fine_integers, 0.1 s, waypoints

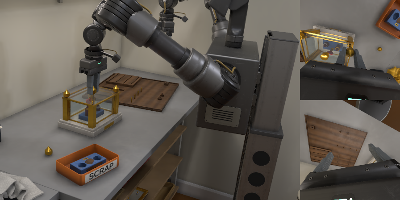R 366 -285 1082, 0 0 -100, -46 89 0, 110. L 522 182 983, 0 0 -100, 20 98 0, 24. Base. Camera 40 1338 1423, 21 -91 -35, -96 -25 8
36598,-28515,108238,-7460,30505,67,11000,52230,18200,98270,3077,31247,-3,2410,0,0,0

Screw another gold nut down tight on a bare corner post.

36591,-28603,108214,-7235,30613,67,11000,52163,18303,98348,3115,31241,2,1829,0,-1,13
